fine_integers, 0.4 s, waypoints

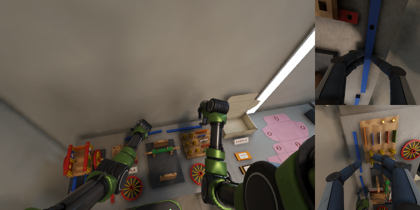R 539 -366 1033, 0 0 -100, -100 0 0, 25, tips 0 -22 145, 12 21 146, -12 21 146. L 605 -1 836, 0 1 -100, 99 10 0, 11, tips 0 15 144, 12 -13 146, -12 -14 146. Base. Head -10 51. Camera 108 -15 1793, 61 -11 -78, -17 -98 0
53856,-36607,103302,22173,-22243,53,2513,0,-2173,14517,1152,2050,14646,-1151,2050,14646,60547,-80,83593,-21031,-23267,-86,1080,0,1471,14425,1151,-1280,14597,-1151,-1358,14576,0,0,0,-1736,8972

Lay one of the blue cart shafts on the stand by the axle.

53852,-36555,103258,22181,-22246,80,2476,0,-2198,14524,1152,2006,14547,-1152,2006,14547,60194,-187,87270,-21170,-23243,6,0,0,137,13884,1152,-100,14221,-1151,-378,14291,-5,-16,2,-1736,8972
